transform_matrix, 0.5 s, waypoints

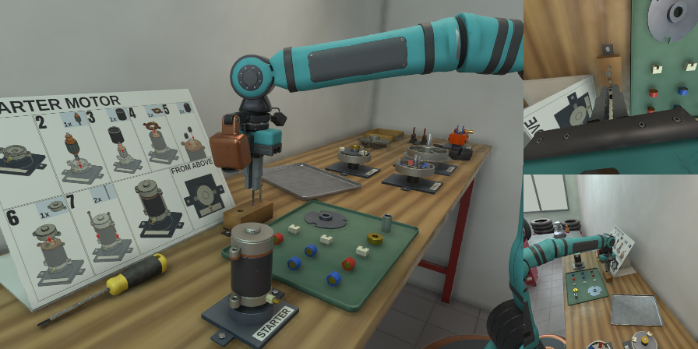R 670 130 90, 0 0 -100, -99 13 0, 8. Camera 387 825 339, 34 -90 -29, -93 -36 3
matrix: -0.130 -0.991 -0.003 0.670 -0.991 0.130 0.000 0.130 0.000 0.003 -1.000 0.090; gripper: 0.008

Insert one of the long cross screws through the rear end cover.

matrix: -0.148 -0.989 -0.003 0.658 -0.989 0.148 0.001 0.168 0.000 0.003 -1.000 0.159; gripper: 0.007
